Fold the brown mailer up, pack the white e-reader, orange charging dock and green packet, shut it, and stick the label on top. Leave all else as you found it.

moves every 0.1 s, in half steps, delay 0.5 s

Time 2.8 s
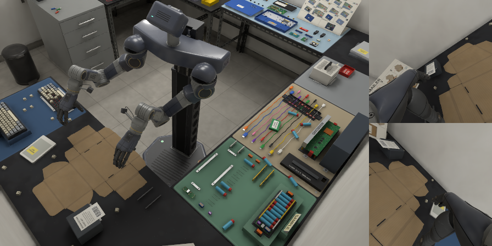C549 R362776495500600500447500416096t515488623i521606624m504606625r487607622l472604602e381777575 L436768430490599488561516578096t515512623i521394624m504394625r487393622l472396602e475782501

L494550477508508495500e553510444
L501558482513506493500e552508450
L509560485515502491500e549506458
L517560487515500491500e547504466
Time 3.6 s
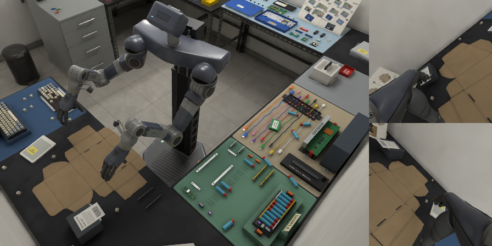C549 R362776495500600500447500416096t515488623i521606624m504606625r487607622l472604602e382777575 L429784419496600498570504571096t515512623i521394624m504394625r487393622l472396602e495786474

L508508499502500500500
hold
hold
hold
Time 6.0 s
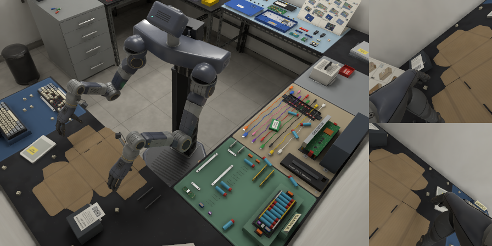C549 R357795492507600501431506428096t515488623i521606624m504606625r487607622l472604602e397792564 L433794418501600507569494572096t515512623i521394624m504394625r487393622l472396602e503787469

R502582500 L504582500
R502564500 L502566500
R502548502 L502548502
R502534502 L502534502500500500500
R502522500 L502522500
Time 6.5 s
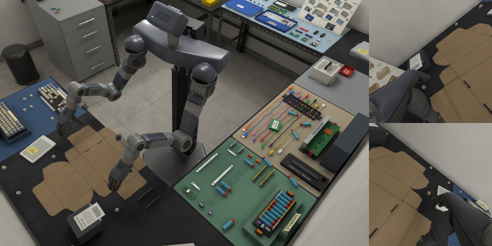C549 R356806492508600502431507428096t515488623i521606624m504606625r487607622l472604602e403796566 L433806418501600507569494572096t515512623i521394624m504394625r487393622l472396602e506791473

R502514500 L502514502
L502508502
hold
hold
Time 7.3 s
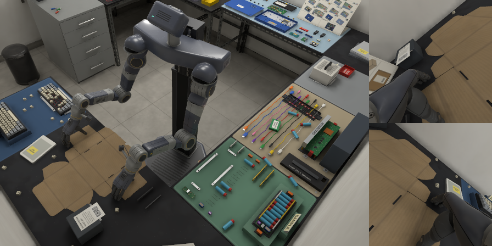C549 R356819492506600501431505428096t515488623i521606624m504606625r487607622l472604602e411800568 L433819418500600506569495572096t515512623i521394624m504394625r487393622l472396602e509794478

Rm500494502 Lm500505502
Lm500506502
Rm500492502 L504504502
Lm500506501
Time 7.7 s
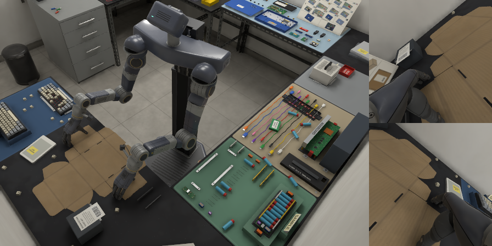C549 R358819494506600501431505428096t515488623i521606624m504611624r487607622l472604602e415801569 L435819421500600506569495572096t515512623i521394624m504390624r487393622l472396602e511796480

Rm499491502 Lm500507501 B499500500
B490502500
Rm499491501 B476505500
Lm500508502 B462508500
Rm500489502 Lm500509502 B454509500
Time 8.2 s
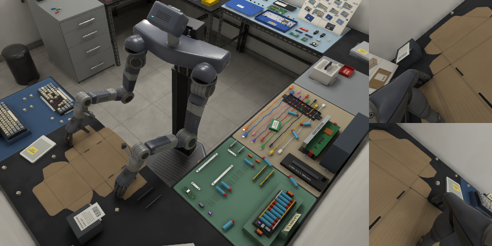C549 R359819495506600501431505428096t515488623i521606624m504610625r487607622l472604602e415801569 L436819422500600506569495572096t515512623i521394624m504391625r487393622l472396602e511796480

B455509500
Lm500507501 B464507500
Lm500504501 B480504500
Rm501499500 L494506494m500502501
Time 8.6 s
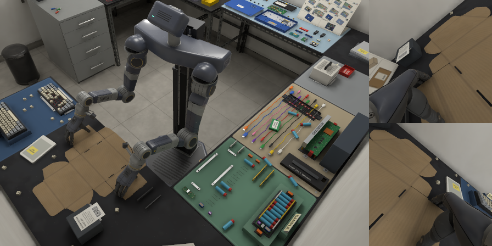C549 R365819501506600500431504428096t515488623i521606624m503608625r487607622l472604602e422802576 L442819428500600506569496572096t515512623i521394624m504391625r487393622l472396602e518797487

Rm501500500 Lm500501500
Rm501503500 Lm500498500
Rm501508500 Lm500492500
Rm500511500 Lm500489500
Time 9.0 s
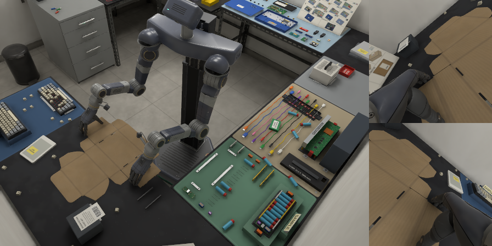C549 R378819515506600501431505428096t515488623i521606624m504601626r487607622l472604602e433801588 L455818441500600506569495572096t515512623i521394624m504398626r487393622l472396602e529796499

Rm500512499 Lm500488499
Rm500511499 Lm500490499
Rm500510499 Lm500492499
Rm500508499 Lm500493499
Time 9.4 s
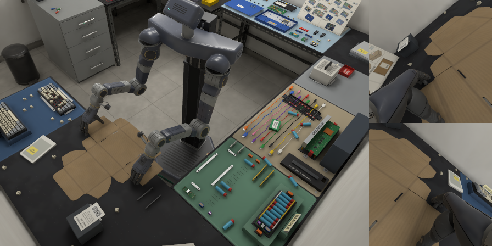C549 R376819513506600501431505428096t515488623i521606624m504595626r487607622l472604602e432801587 L453818440500600506569495572096t515512623i521394624m504404626r487393622l472396602e528796498

hold
R498488498500500500500m500504500 L498488498500500500500t500497501i500502501m500501500r500502500l500501501
R493466491 L492470493t500490503i500505502m500505501
R497462492500490500500m500497501 L489462509498504502500t500478504i500511503m500510501r500505500l500503502
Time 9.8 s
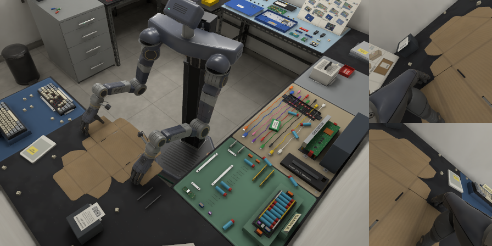C549 R377819514506600501431505428096t515488623i521606624m504606625r487607622l472604602e432801587 L453818440500600506569495572096t515512623i521394624m504394625r487393622l472396602e528796498

R510480499500476502500m500495501 L491472543493510508500t501463503i499520504m500514501r500503500
R520494506500466502500m500495500 L494484572491516509500t500503499i500500499m500504500r500505500
R524498506500462502500 L496490582491518511500m500501499l500502501
R522498502500462502500m500499500 L493492584491518511500t499518497m500501500r500505500l500504502
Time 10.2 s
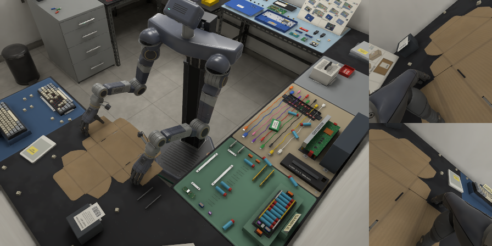C549 R376817513506600501431505428096t515488623i521606624m504612625r487607622l472604602e430800586 L453817439500600506569495572096t515511623i521395625m504391625r488394622l472396603e527795497

R520500500500464502500 L491494584491518511500t500505498m500502500
R518500497500464502500 L494494582491520511500t500499499i500501498m500505500r500505500
R518500497500462502500 L496494582491520511500t500499500i500499499m500500499r500502500l500502501
R518498497502462502500 L496496582491518511500t500487501i500501500m500504500r500502500l500503501
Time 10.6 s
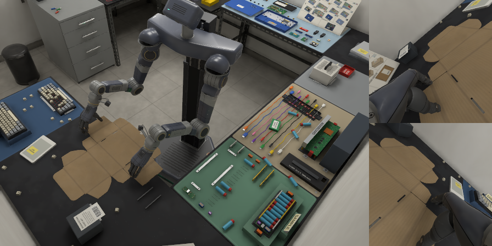C549 R379814513504600502449504414096t515488623i521606624m504607625r487607622l472604602e429800587 L450812452494600501576504564078t515497626i521408628m504402626r488400622l472399604e531799504

R520498496502464502500 L496496582491518511500t500497500i500497499m500503500r500503500l500501500
R519500491500464502500 L498496580491518511500t500498499i500507499m500505500r500505500l501502501
R519500491500462502500e478488502 L496498578491518511500t500500499m500505500r500505500l501504502
R519498491500462504500 L494502572491518513500t500497500i500508499m500505500r500505500l501507503
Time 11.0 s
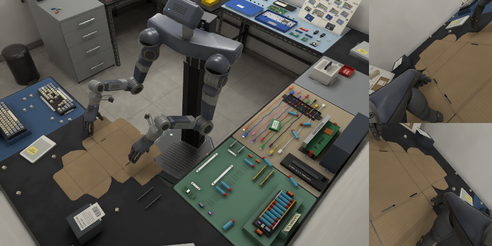C549 R382814512502600503472504404096t515488623i521606624m504607625r487607622l472604602e427799588 L448810468487599495583514554081t515502624i521406627m504405625r488405622l472403606e538804515

R519498489500464504500 L491506565495518514500t500496500i500503500m500504500r500504500l500503501
R521500488500464502500 L491510562497518516500t500495500i500504500m500505500r500505500l500504501
R521498488500464502500 L489512559497518516500i500504500m500504500r500504500l500504500
R521498486500464502500 L490514557497518516500t500496500i500504500m500505500r500505500l499502500
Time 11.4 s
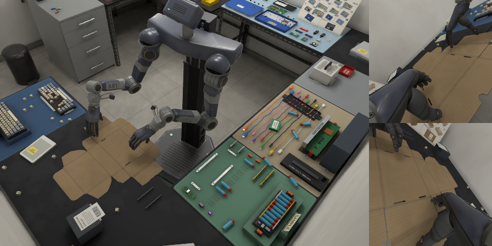C549 R386814511499600504500504400096t515488623i521606624m504607625r487607622l472604602e423797588 L447810485477597491588525540073t515497624i521409626m504409625r488409622l472405607e546806525

R521498486500462502500 L490514557497520516500t500499500i500501500m500501500r500504500l499500499
R521498484500462502500 L492516556497518516500t501486499i500507500m500504500r500505500l499503498
R523498482502464502500 L492520550497516516500t500497500i500503500r500503500l499495498
R523498482502464502500 L495532534497512518500t500496500i500505500m500505500r500505500l499503498
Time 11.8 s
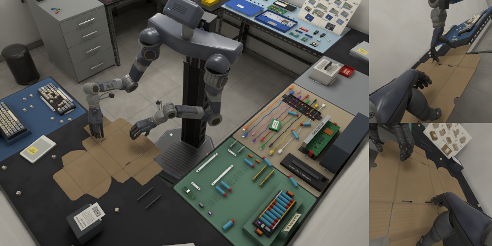C549 R389814508496600504528505404096t515488623i521606624m504607625r487607622l472604602e418795587 L444811500465593490589536527062t515492624i521415626m504415625r488415621l473414610e553805534

R524498480500464502500 L501550512496506520500t499499500i500504500m500505500l500501499
R521508486500472502500 L499548492499502516500t500489498i500506499m500502499r500505500l500507500
R511524493 L490526477t500498500i500503500m500503500l500502500
R504534498 L484496477t500496500i500503500m500502500r500503500l500504500
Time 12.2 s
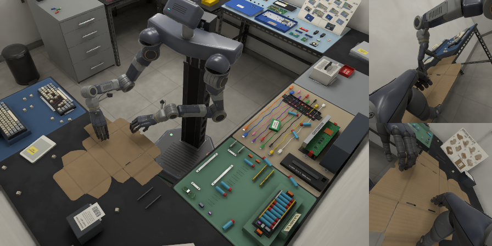C549 R394814504493600503557506418096t515488623i521606624m504607625r487607622l472604602e413791583 L441815514452588494587548512047t516482624i521421626m504420625r488420622l473419610e560804540

R502532502 L489472485t500498500i500503500r500504500l500506500
R500522504500500500500 L493450491498498500500t500494499i500504499m500503499r500501500l500502500
L489430485500494500500t500493499i500505499m500503499r500505500l500505500
L482426479500488500500t500492499m500503500l500504500
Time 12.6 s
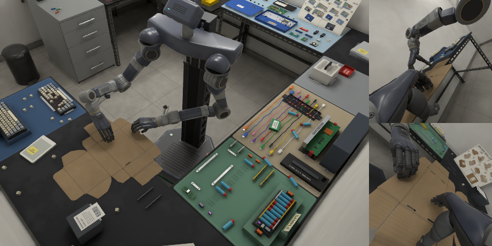C549 R398815501491600501572507431096t515488623i521606624m504607625r487607622l472604602e411789579 L440823514443582494582557509038t515478623i521426625m504424625r488425622l472422609e563803541

R502516500m500499502 L476438470500480500500t500490498i500503500m500502500
Rm500499502 L474454468500472500500t499501500i500496501m500499501r500496500l500496500
L473466466500468500500t499502501
Rm500499503 L471476466500466500500
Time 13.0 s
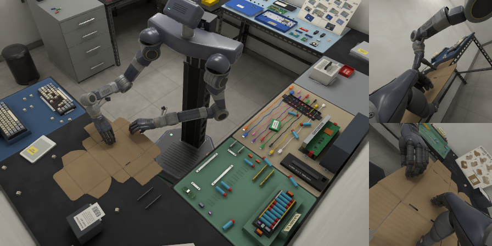C549 R398819501492600499572504431096t515488623i521606624m504607624r487607622l472604602e413790580 L437816511443582493581557509035t516478624i521430625m504427625r488428622l472426609e558804538

L469484463500466498500t499496500
Rm501498503 L469494459500466496500t499492499
L467504457502468494500t498490499
L467514457505468492500t498489499
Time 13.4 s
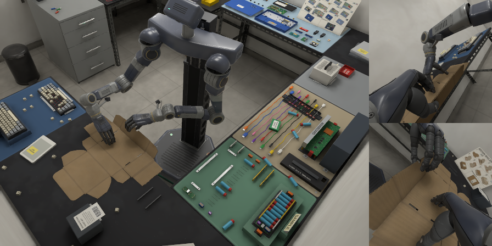C549 R398819500493600498572503431096t515488623i521606624m504607624r487607622l472604602e413790580 L432805504445582484579557523037t516481624i521430625m504428625r488430622l472428609e551806531

L467522457505468492500t498489498
L477520466504474494500t498489498
Rm501497501 L489514481t499490498
Lt500492499
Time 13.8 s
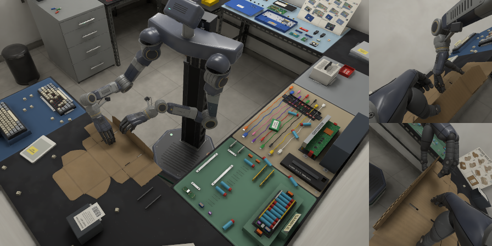C549 R398819500493600497572503431096t515488623i521606624m504607625r487607622l472604602e413790580 L425802496452583472572555542043t516485625i521428625m504427625r488427622l472425609e539805521

hold
L504506498500500498500
Rm501497502 Lt501496500
Lt501498500
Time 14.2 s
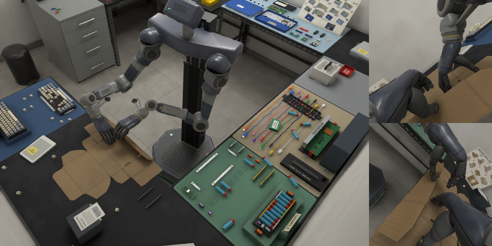C549 R398819500493600497572503431096t515488623i521606624m504607625r487607622l472604602e413790580 L419805489462586466564551558036t514479624i521428625m504427625r488427622l472425609e530802516

Lt501499500
L508502503500506500500t501501500i500498500m500499500r500499500l500499500
L517492513498518502500t501502500
L523482520496524504500t501504500i500497500m500498500r500497500l500498500
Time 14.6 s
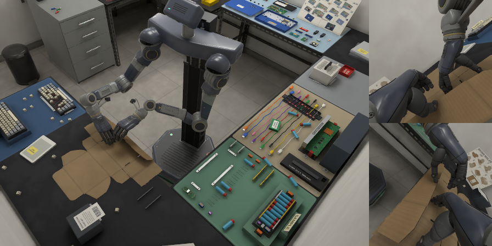C549 R398819500493600497572503431096t515488623i521606624m504607625r487607622l472604602e413791580 L420805488462586466564551558033t514475624i521428625m504427625r488427622l472425609e530802516

L523476520496522504500t501505500m500498500
Rm501497503 L517474515498520504500t500507500i500497500m500496500r500496500l500496500
L511472513498518504500t499506500m500497500
Rm501496503 L504472506502506498500t499507500i500496500m500496500r500496500l500495500
L492480497509490491500t499505500m500497500
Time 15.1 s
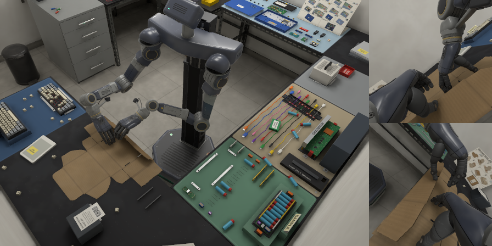C549 R398819500493600497572503431096t515488623i521606624m504607625r487607622l472604602e413791580 L423801492456585469570553548038t516478624i521425625m504426625r488425622l472424609e535804518

R500504504e490494501 L485484491511480485500t500505500i500495500m500495500r500495500l500495500
R497480508 L485484489514476481500t500502500
R487466513508504499500m501496501 L487488489514478481500t500503500i500495500m500495500r500495500l501497500
R475466514507514489500m500500499 L489494493511482483500l501497500
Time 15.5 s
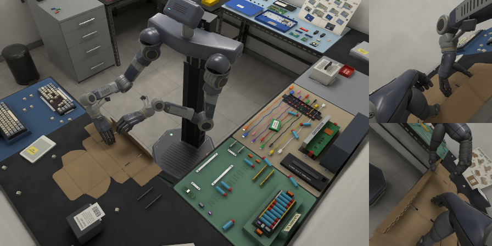C549 R398819500493600497572503431096t515488623i521606624m504607626r487607622l472604602e413790580 L424796494453584473573554542048t515486624i521423625m504422625r488422622l472420609e537804519

R469476516510520479500t500501500i500499500m499502498r500499500 L488504495511488487500t500504500i500495500m500495500r500495500l501498500
R467482515510522475500 L487514493511492487500l500498500
R465484515508522475500t500504501i500498501m499500499l500499500 L487520493511494487500t500505500i500495500m500495500r500495500l500496499
R465486515508522475500t500500501i500501500m500500499 L487520493511494489500l500496499
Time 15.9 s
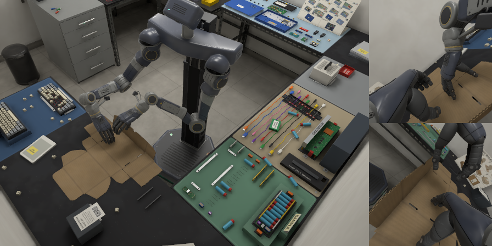C549 R396814502495600501571504429096t515488623i521606624m505603628r487607622l472604602e410789580 L421793491471593476571538560059t515490624i521417625m504416625r488416622l472414609e522800512

R467484515508524475500i500500501 L489520493511496489500t500505500i500495500m500495500r500495500l500495498
R467484515508524475500 L490520495511496491500
R469486514508522475500r500499500l500500501 L492522497509498493500t500505500i500495500m500495500r500495500l500495498
R473490512508522475500 L494524498507500492500
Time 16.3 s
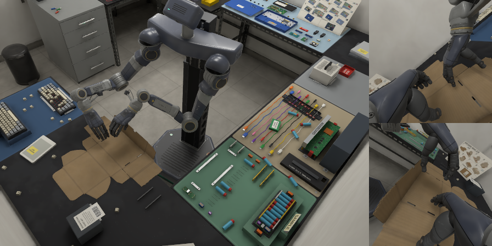C549 R388811505516599507558496419096t515490624i521605625m504604626r487606622l472603603e406785579 L418797490482597482570525567069t515495624i521411625m504411625r488411622l473410609e514795510

R477496510508522475500t500501500m500499500 L498524496506500494500t500505500i500495500m500495500r500495500l499494498
R479500510510522475500 L498524496506500494500m500497500
R481500511508522475500i500499500 L498526496506500494500t500505500i500496500m500495500r500495500l500496498
R479500510508522475500i500499501 L496526498506500494500i500497500
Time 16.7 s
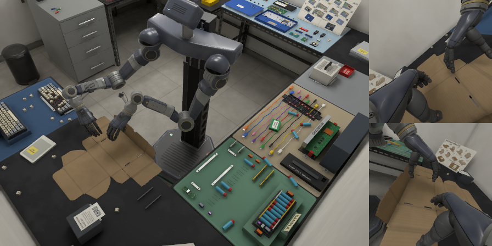C549 R382808508534594508543492410096t515489623i521604624m504605625r488605622l472604602e403781578 L416801489489599489570516570078t515499624i521407625m504407625r488406622l473407608e509793509

R479498510508522475500m500499500r500499500 L498532500506500494500t500505500i500496500m500495500r500495500l500495497
R481498509508522475500 L502546502507500492500r500497500
R481498509508524475500t500501500l500499501 L504550502507500492500
R483498509508524475500i500499500 L504538500
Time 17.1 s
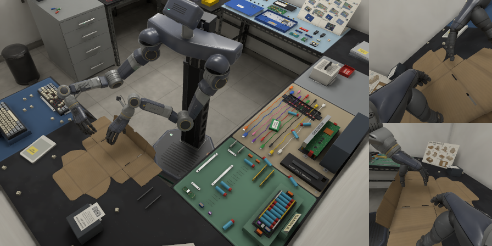C549 R377807511556583505523491403096t515490623i521604624m504604625r488605622l472603603e401779577 L415808489494600494571508570090t515506624i521400625m504401625r488400622l472402606e508792509

R481496509508522475500m500499500r500499500 L502522500
R481496509508522475500
R484496505508522473500t500501501 L504506502
R488498503508522473500
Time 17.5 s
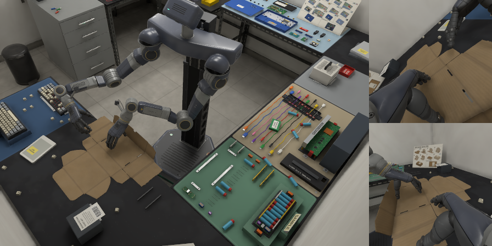C549 R373807512572569499504494400096t515491624i521603625m504603625r488604622l472603603e399776577 L414818489500600499571501571096t515510624i521397625m504397625r487396622l473401605e508792509

R492498497508522475500i500499500m500499500r500499500
R496500494508522475500 L504506500
R501500492508522475500t500501500i500499500m500499500r500499500l500499500
R501500490508522475500l500499500
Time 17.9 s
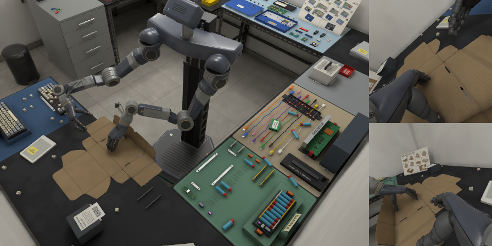C549 R369806513583555490488500401096t515491624i521602625m504602625r488603622l472601604e397774576 L414819489499600498571502571096t515510624i521397625m504397625r487396622l473401605e509793509

R501500490508522475500t500502501i500498501m500498501r500499500 Lm501499500
R501500490508524475500t500501500i500499500m500499500e515520513 Lt501499500
R501500490508524473500m500499500r500499500e517520515
R501498490508522473500r500499500e517522509 Lm501498501
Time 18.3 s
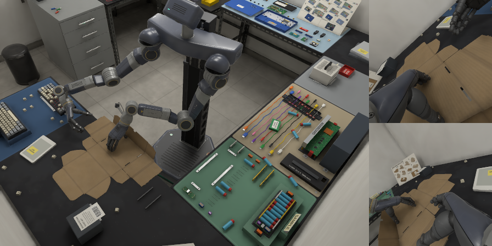C549 R368805511590536477471511405094t515493624i521601625m504602625r488602622l473599605e398776577 L414819489499600498571502571096t515510624i521397625m504397625r487396622l473401605e509793509

R501498488508522475500i500499500m500499500r500499500l499503499
R499498488508522475500t500506501i500495501m500497500r500499500
R497498488508522475500t500499500i500498500m500499500r500499500
R497498488508520477500t500505501i500496501m500497500r500499500 Lt500499500
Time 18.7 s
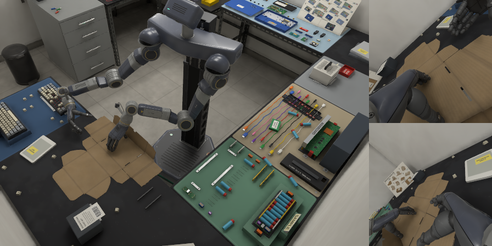C549 R367805508591520462458524412091t515493624i521600625m504600625r488601622l473597606e402780580 L414819489499600498571502571096t515510624i521397625m504397625r487396622l473401605e509792509

R501498492505516482500t500498499i500502500m500501500 Lm500498500
R500498496503510490500
R500498498502504494500m500501500 Lt500499500
R502498498 Lt500498500m500497500
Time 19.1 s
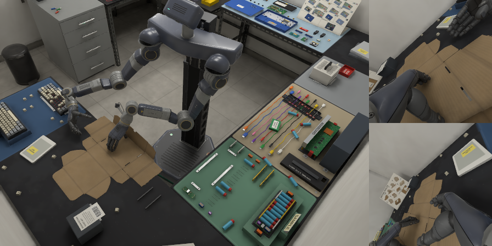C549 R367804506586506450451537421085t515497625i521596626m504598625r488600622l472599605e407786581 L414819489499600498571502571096t515509624i521397625m504397625r487396622l473401605e509793509

Lt500496501
hold
hold
Lt500498500
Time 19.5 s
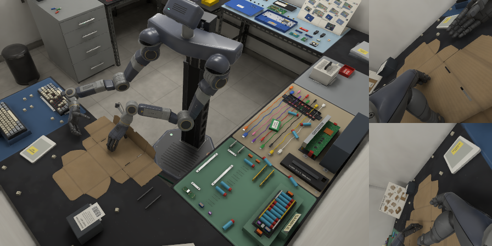C549 R366804504582500443449544426088t515496624i521598626m504599625r488600622l472599605e410788582 L414819489499600498571502571096t515509623i521397625m504397625r487396622l473401605e509793509

hold
R504498500
hold
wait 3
Lm501497501
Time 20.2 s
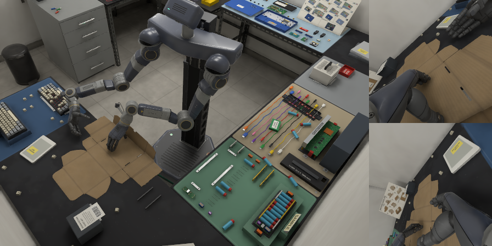C549 R366803504582500443449544426088t515495624i521598626m504599625r488600622l472599605e410788582 L414819489499600498571502571094t515506624i521397625m504397625r487396622l473400605e509793509

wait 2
Lt500501501
Lt500503500
L504506500502500498500t500504500m500497500
L506506502496500506500
L508506505485500515500t500503499m500497499
L510502507481500519500t500502499
L511502509478500520500
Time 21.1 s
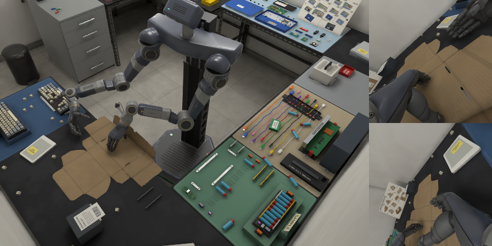C549 R366804504582500443449544426088t515495624i521598626m504599625r488600622l472599605e410788582 L414819489498600498571502571095t515506625i521397625m504397626r487396622l473400605e509793509

L510504507478500522500m500501500
R502498498 L510504507478500522500
R518498481498492502500 L511504507476500522500m500502500l499498499
R537500461496482504500 L511504507476500520500t500501499
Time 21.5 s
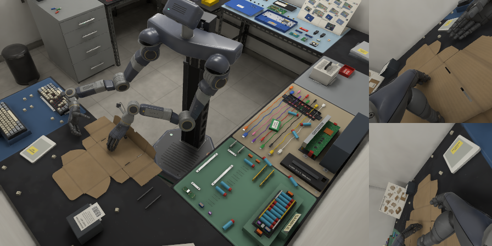C549 R366804504582500443449544426088t515495624i521598626m504599625r488600622l472599605e410788582 L415818489489599489570515570096t515509624i521397625m504394625r487396622l473400604e514796511

R548502450494476504500 L508504505485500515500t500500499m500503500
R550500450494474506500 L504506502t500498500
R550500454493476508500 Lt501495502m500503501
R547502460491478509500 Lt501494502
